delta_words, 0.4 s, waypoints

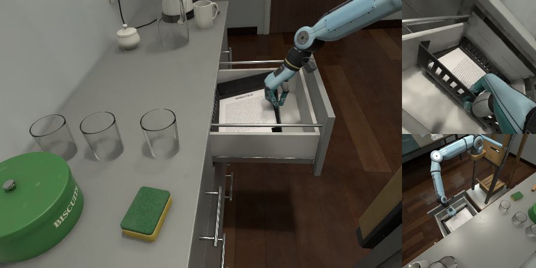R 216 622 849, 13 99 -1, -99 13 -2, 0, tips 15 38 124, 23 52 126, 5 50 124, -12 47 121, -26 47 108. Camera 1299, -7 66 75, 100 10 0

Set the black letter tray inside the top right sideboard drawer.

R left 1 down 49 tipaway 1 ccw 1 tipright 7 open 1t499521491i497487495m500499500r501496498l499501500
